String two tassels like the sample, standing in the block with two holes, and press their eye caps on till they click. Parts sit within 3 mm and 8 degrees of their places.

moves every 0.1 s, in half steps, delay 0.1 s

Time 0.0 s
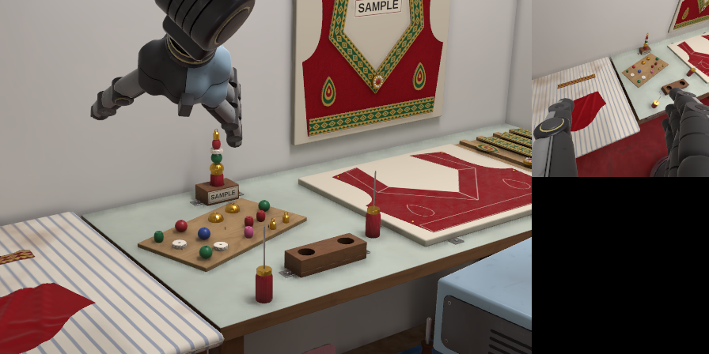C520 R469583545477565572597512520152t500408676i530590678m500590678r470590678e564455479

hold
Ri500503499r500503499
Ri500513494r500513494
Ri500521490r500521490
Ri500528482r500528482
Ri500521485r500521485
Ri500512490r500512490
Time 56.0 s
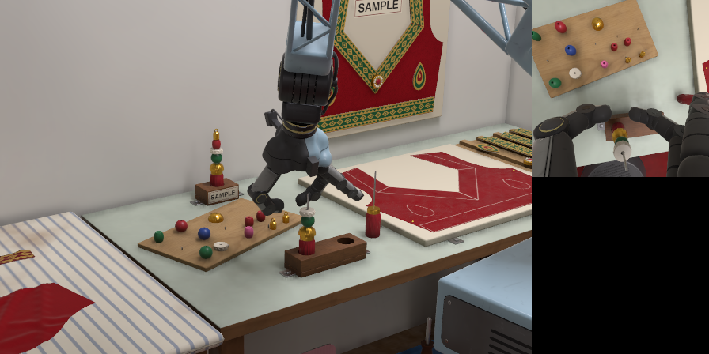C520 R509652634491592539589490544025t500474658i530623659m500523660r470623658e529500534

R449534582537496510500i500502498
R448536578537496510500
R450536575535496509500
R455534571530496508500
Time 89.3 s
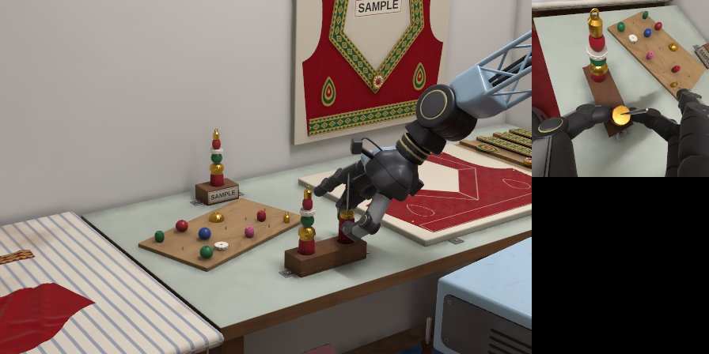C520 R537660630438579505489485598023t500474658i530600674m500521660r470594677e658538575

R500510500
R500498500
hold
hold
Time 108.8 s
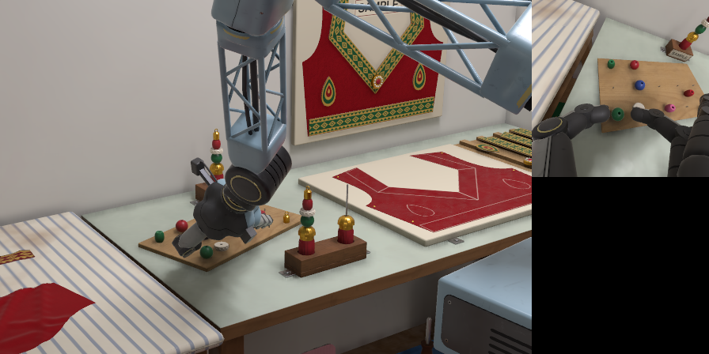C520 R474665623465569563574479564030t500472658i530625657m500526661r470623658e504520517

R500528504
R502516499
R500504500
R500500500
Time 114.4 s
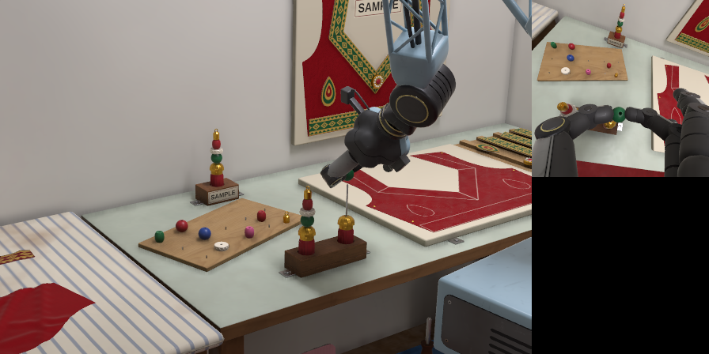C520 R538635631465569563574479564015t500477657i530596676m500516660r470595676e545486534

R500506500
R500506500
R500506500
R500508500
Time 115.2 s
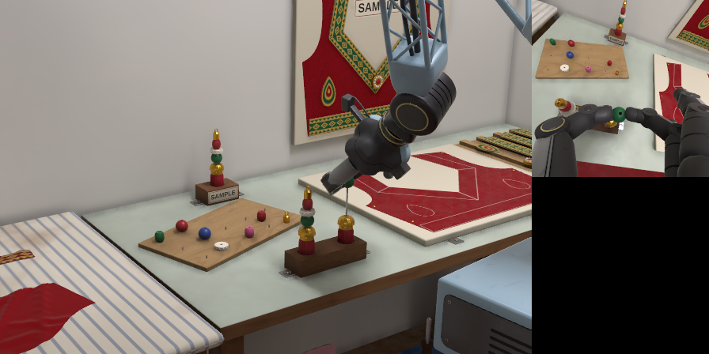C520 R538638631465569563574479564015t500477657i530596676m500516660r470595676e543488535

R500516500
R500534500
R500548500e472542521
R500548500t500505498m500492496
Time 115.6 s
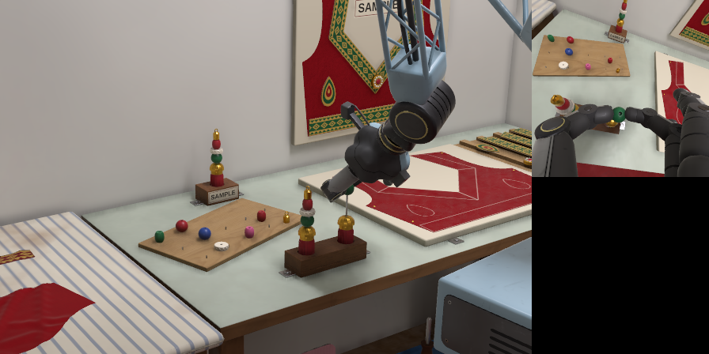C520 R538643631465569563574479564015t500477657i530596676m500516660r470595676e542491537

R502544499t500502499m500497499
R500538500t500499500m500501500
R500524500
Rt500499500
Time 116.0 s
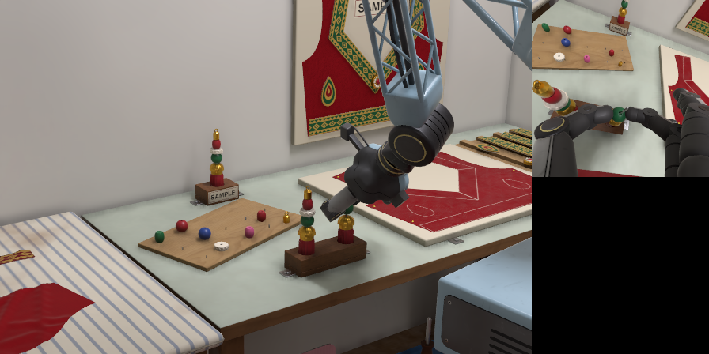C520 R538652631465569563574479564018t500476658i530596676m500518660r470595676e537500542

Rt500499500m500501500
Rt500496500m500503500
Rt500495500m500504500
R500500500
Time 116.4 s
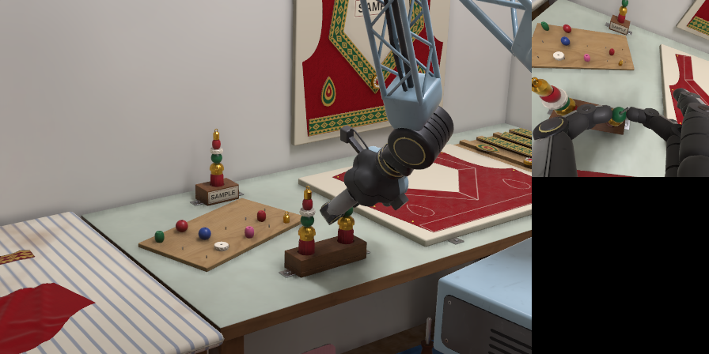C520 R538652631465569563574479564022t500475657i530596676m500520660r470595676e537500542

R500496500t500499500i500513493r500513493
R495474504497500499500t500498500i500517491m500504499r500517491
R487448510495502498500t500500501i500517490m500504500r500519489e525450473
R471424518489502496500i500516489m500503500r500515490e539428460
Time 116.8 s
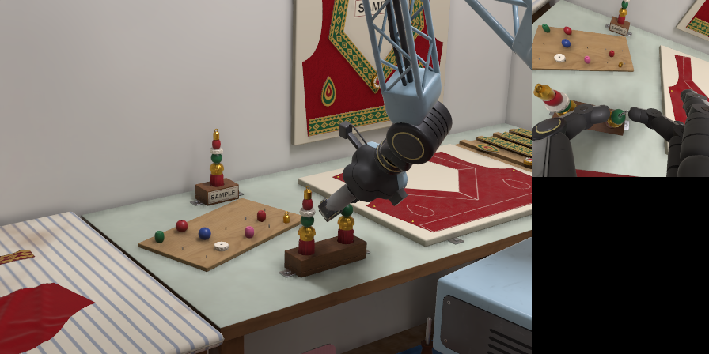C520 R537647632465571562574480564029t500472657i530610668m500524660r470611668e540495540

R451418518486502493500i500513490r500509493e556422459
R427438518482502490500t500501500i500510492r500507494e555440475
R408472515480502489500i500506495r500505496e547470501
R406508511480502489500r500505496
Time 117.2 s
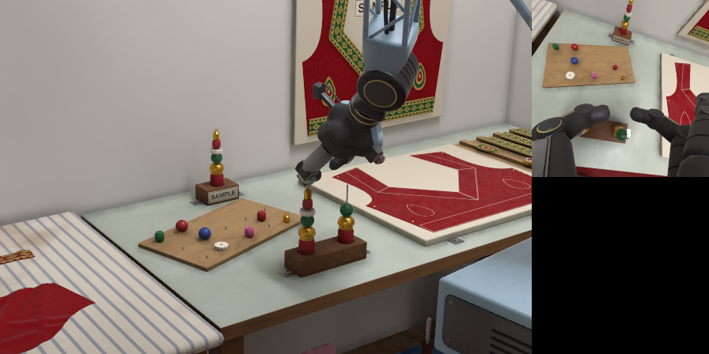C520 R525635635470578555574483565030t500472658i530622659m500525660r470618663e547484534

R415532506482502490500
R424546501483502492500r500505496
R423554500483502492500
R423560500481502493500
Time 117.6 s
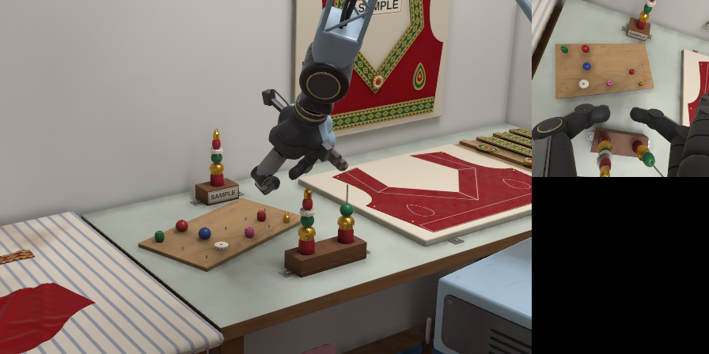C520 R508642636477586545574486565029t500472658i530625657m500525660r470623658e554487543

R420566499481502493500r500502498
R418570498481502493500
R418570498483502492500
R425560499487502495500e479584547
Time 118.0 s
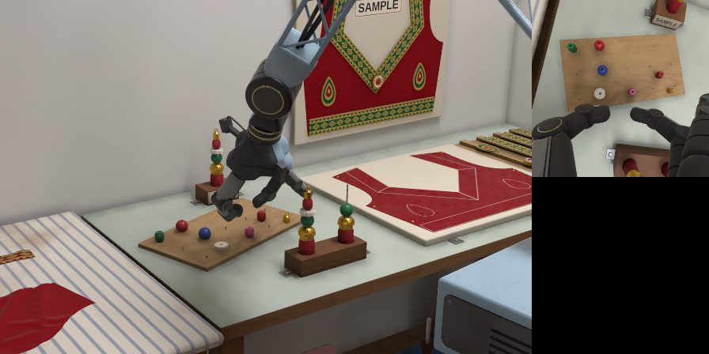C520 R489658636484593532575490565029t500472658i530625657m500525660r470623659e556507561

R441544500492500497500
R461526500497500499500
R478512501
R491504500
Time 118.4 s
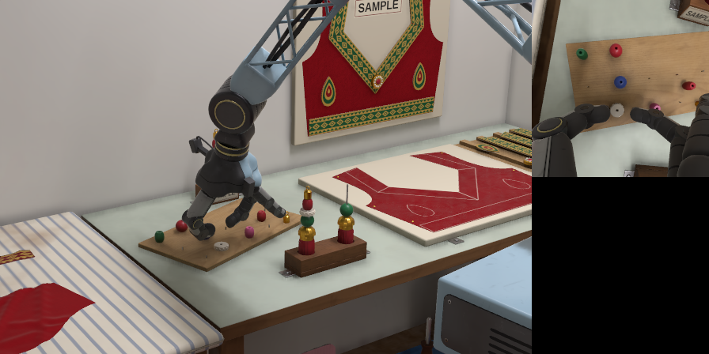C520 R479665636486595529575491565029t500472658i530625657m500525660r470623659e552517565

hold
R500500500
hold
hold
hold
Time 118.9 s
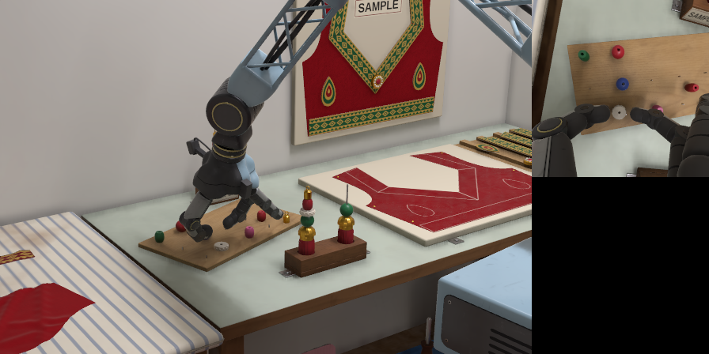C520 R479665636486595529575491565029t500472658i530625657m500525660r470623659e552517565

R506512495
R512526492
R510534493
R505530498
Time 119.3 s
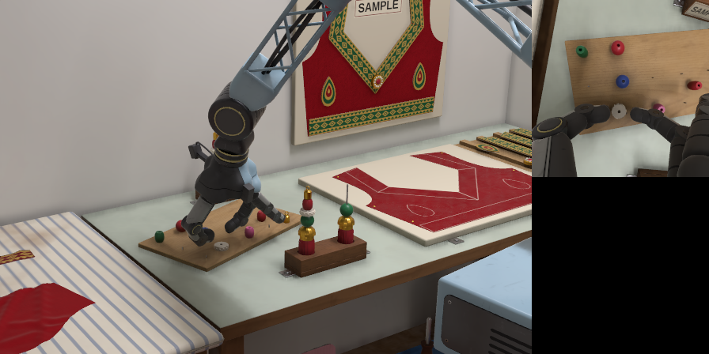C520 R480669635486595529575491565029t500472658i530625657m500525660r470623659e550518565

R502518499
R499506498
hold
Rt500502500m500498500r500502498
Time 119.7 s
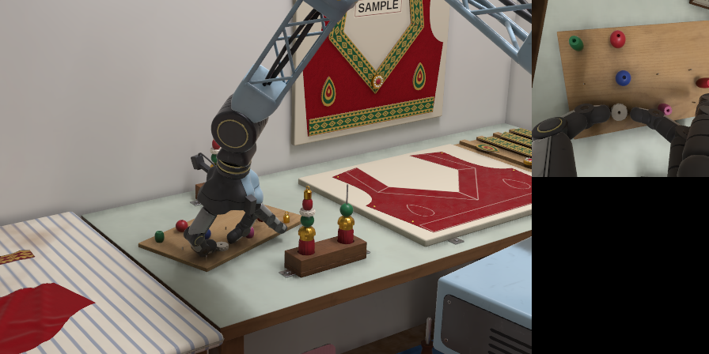C520 R481672634486595529575491565029t500472658i530625657m500525660r470623659e549520565

Rt500505500m500495500
hold
Rt500504500m500495500
Rt500503500m500495500
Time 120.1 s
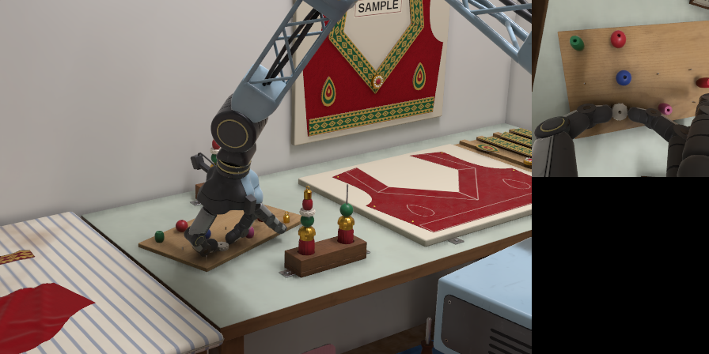C520 R481672634486595529575491565021t500477658i530625657m500521660r470622659e549520565

Rt500503500m500499500
Rt500499499m500499499
Rt500500499i500499501m500496498r500501499
Rt500501498i500495504m500493496r500498502
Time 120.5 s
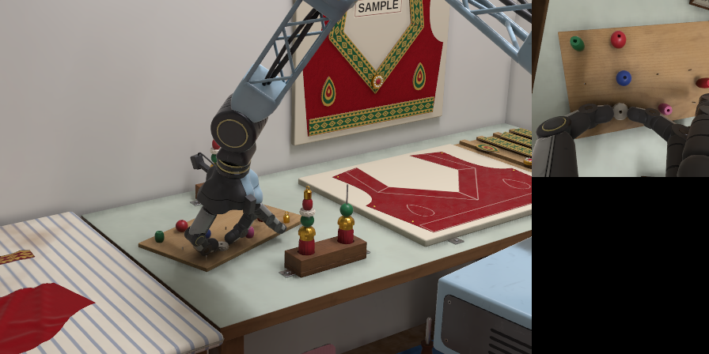C520 R481672634486595529575491565020t500477658i530625657m500520660r470622660e549520565

Ri500492507m500494497r500493505
Rt500502499i500492507m500496498r500493505
R500496500i500492506m500497499r500496503
R503490501i500496503
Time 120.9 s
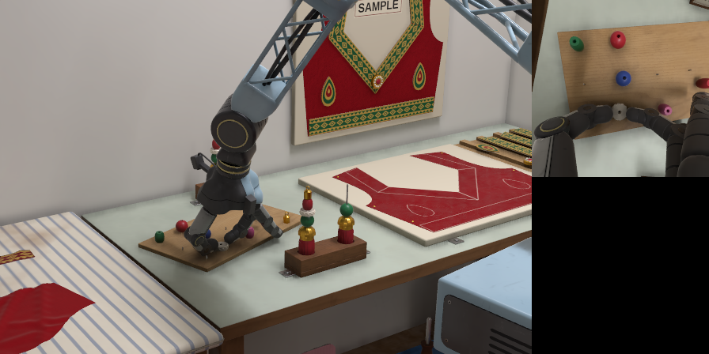C520 R481672634486595529575491565019t500477658i530617663m500519660r470611668e549520565

R513474501
R527458501i500497502
R549444502e552450499
R569436502e566440496
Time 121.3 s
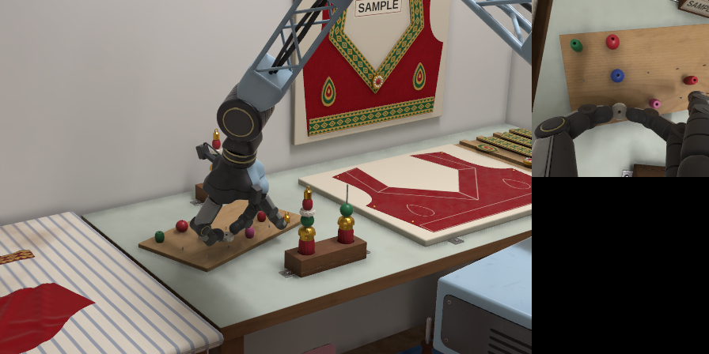C520 R484665634486595529575491565018t500477658i530613667m500518660r470611668e552515564

R580434503i500498501m500497499
R582434502t500503499i500497502m500496499r500503498
R585438503i500495503m500495498r500501499
R588440504t500504499i500493504m500494498r500499500
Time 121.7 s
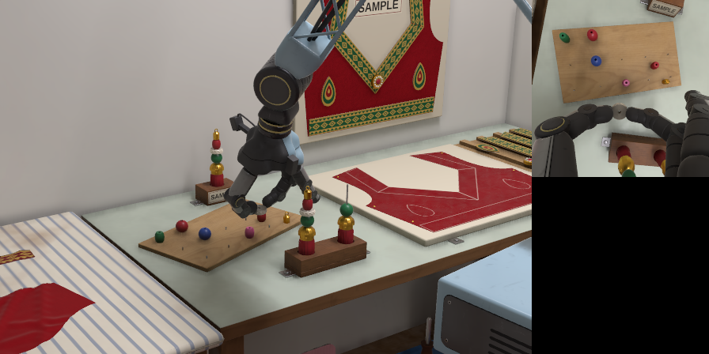C520 R501652635486594530575491565018t500477658i530609669m500518660r470612668e566502562

R588442504t500504498i500493504m500493497r500497502
R588446504t500505498i500493504r500494504e590458490
R589454504497500499500i500494503r500492505e588466491
R586464505t500506497i500495502m500492496r500495503
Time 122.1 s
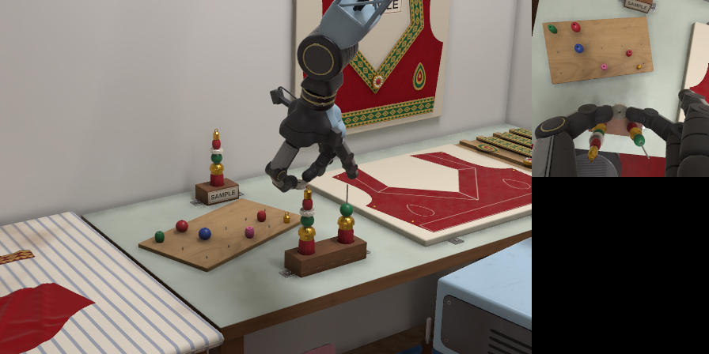C520 R520640636486594530575491565018t500477658i530602673m500518660r470608670e582491559

R565476504i500496502r500497502
R545488502t500505498i500496502m500493497r500497501
R527496501t500503498i500498501m500495498r500498501
R513500501t500503499i500503498m500496499r500502498
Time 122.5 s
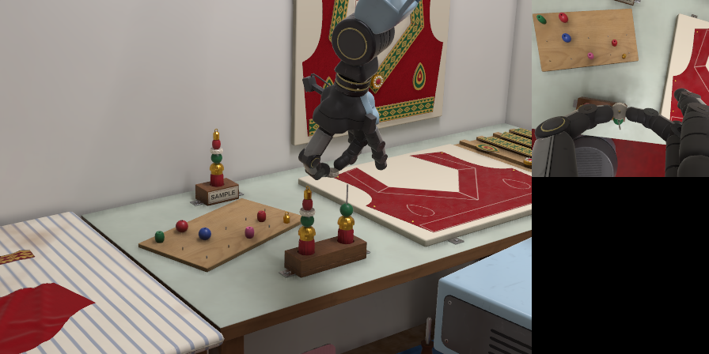C520 R532635636486595529575491565018t500477658i530596676m500518660r470602673e594486556

Ri500507496r500502498
Ri500509495r500503498
Ri500507496
Rm500496498r500503499
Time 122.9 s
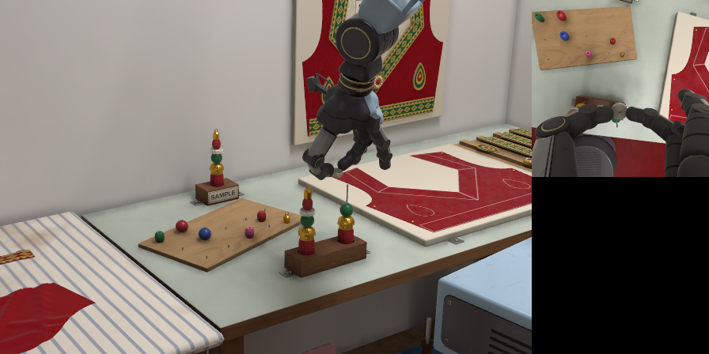C520 R533635636486595529575491565018t500477658i530603672m500519661r470604671e595486556

hold
hold
Ri500502499r500501499
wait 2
R501500497
R504500494
R507498492
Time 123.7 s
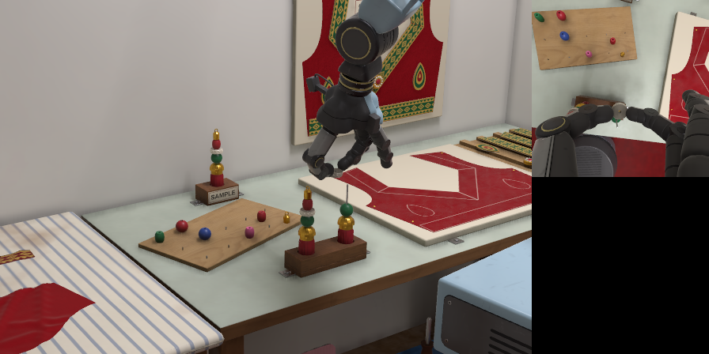C520 R533636636486595529575491565018t500477658i530607670m500519661r470608670e595486556

R509498491
R509500491
R508500490
R507500490
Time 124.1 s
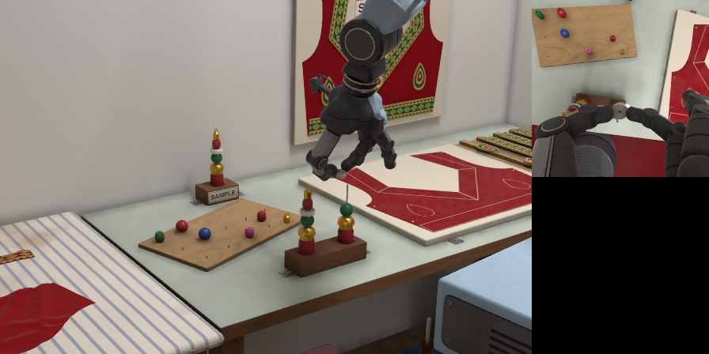C520 R535635635486595529575491565018t500477658i530607670m500519661r470608670e596485555

R507500490
R507500490
R507500490
R507502490
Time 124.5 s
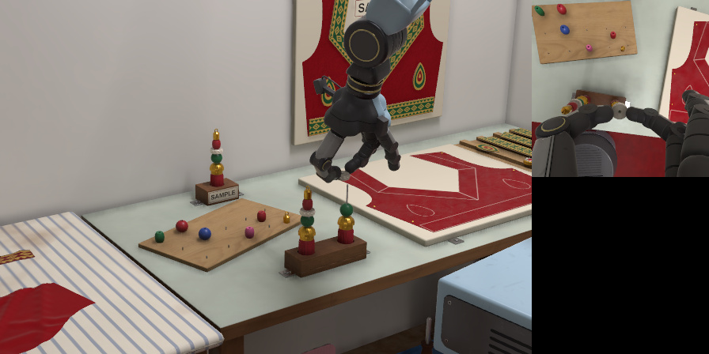C520 R537636633486595529575491565018t500477658i530607670m500519661r470608670e596483554

R507502492
R507504492
R507504492
R504506494
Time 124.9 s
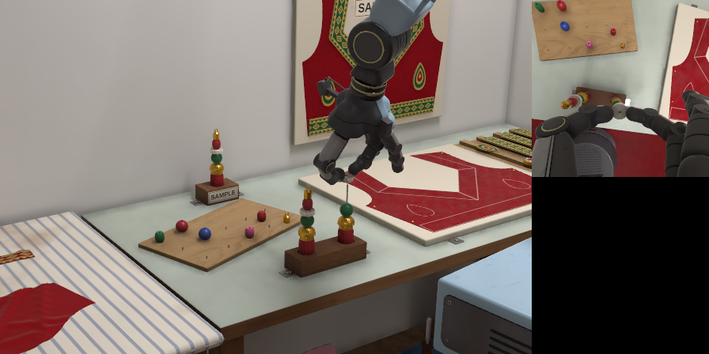C520 R538636631486595529575491565018t500477658i530607670m500519661r470608670e596483553

R503506497
R502508499
R502508499
R500508500
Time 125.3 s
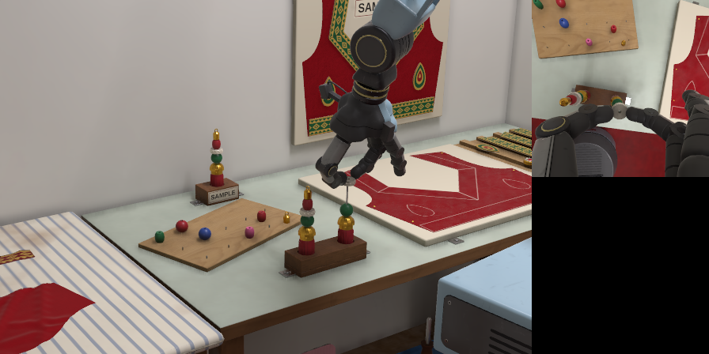C520 R539638630486595529575491565018t500477658i530607670m500519661r470608670e595483553

R499508498
R499508498
hold
hold
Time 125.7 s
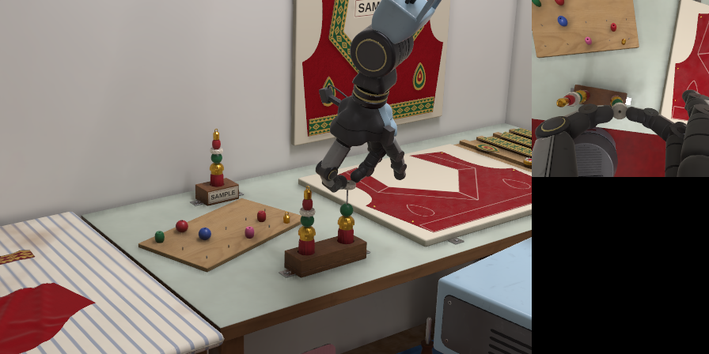C520 R539639630486595528575491565018t500477658i530607670m500519661r470608670e594484554

hold
R500514500
R500530500t500502499m500497498
R498538501t500501500m500499500e487520519
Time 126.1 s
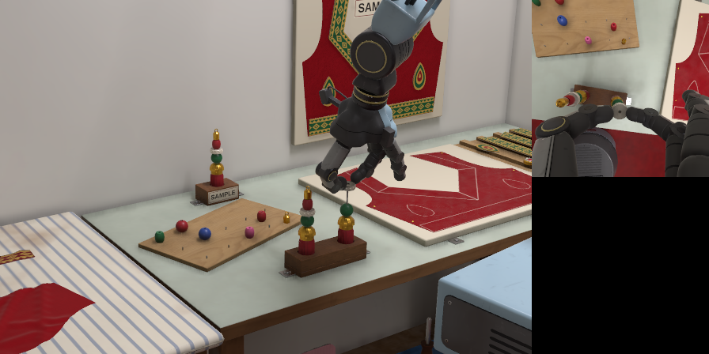C520 R539640630486595529575491565018t500477658i530607670m500519661r470608670e594484554

R500534500t500499500m500501500
R502522499
R500510500t500498500m500502500
Rt500497500i500504498m500504500r500504497
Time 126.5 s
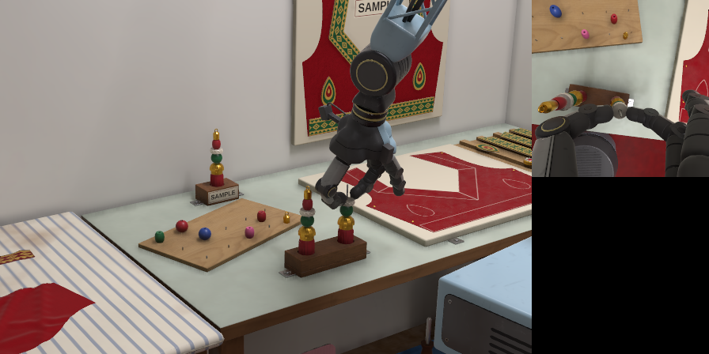C520 R539647630486595528575492565019t500477658i530607670m500519661r470608670e591488558

Rt500495500m500506500
Rt500497500i500507495m500504500r500507495
Rt500499500i500509493r500510493
R498498501t500501500i500511492m500499500r500510493
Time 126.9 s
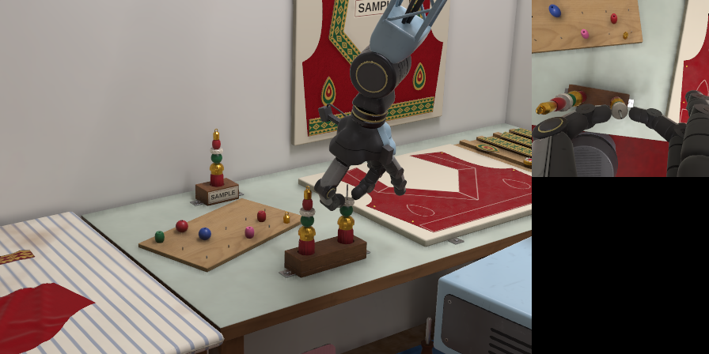C520 R539647630486595528575491565027t500473658i530611667m500524661r470612667e591488558

R486488513503500501500i500509493m500499499r500509493
R473480528506500504500i500506495
R455488547509502505500t500501500r500503497
R443506559511502506500i500503497r500502498
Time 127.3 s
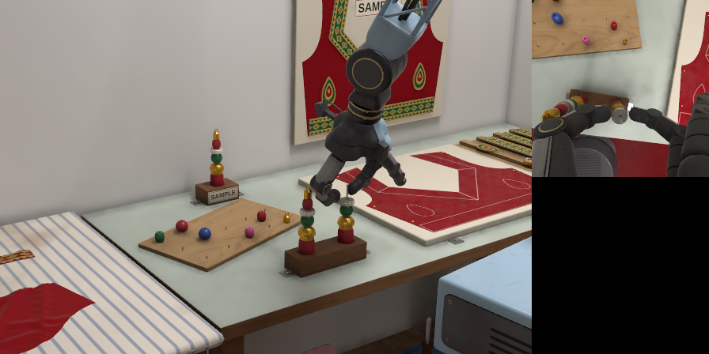C520 R536645633485594530575491565026t500474658i530621660m500523660r470622659e590488557

R435524560514502507500i500503497
R440532556517502508500e408538504
R446536551518502510500e394540498
R449540547517502508500i500503497
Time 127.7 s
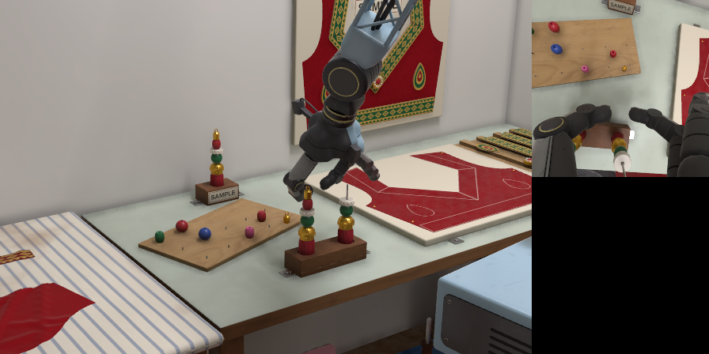C520 R523649645481590539577489563025t500475658i530619662m500523660r470624657e577495560

R448540545517502508500i500503497
R443542550519504507500i500503497
R440542556519504509500i500503497e368574476
R436538557517502508500e386578481
